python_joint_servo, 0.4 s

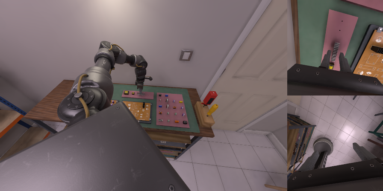R joints -26 136 24 109 -66 34 137, 451 -444 385, 0 0 -100, 0 -100 0, 110. L joints 91 66 -122 77 -60 7 -119, 457 602 67, 0 0 -100, -67 -74 0, 27. Torso joints 844. Base. Head 54 47. Camera 97 65 690, 40 56 -73, 81 -59 0
right.servo_j([-0.449, 2.368, 0.427, 1.907, -1.148, 0.599, 2.394])
right.gripper.move(0.110)
left.servo_j([1.583, 1.147, -2.122, 1.346, -1.043, 0.117, -2.077])
left.gripper.move(0.027)
torso.move(0.844)
base.move(0.000, 0.000, 0.000)
head.move(0.942, 0.813)

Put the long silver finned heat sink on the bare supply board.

right.servo_j([-0.448, 2.367, 0.427, 1.908, -1.148, 0.599, 2.393])
left.servo_j([1.512, 1.121, -2.121, 1.305, -0.978, 0.123, -2.077])
head.move(0.939, 0.813)
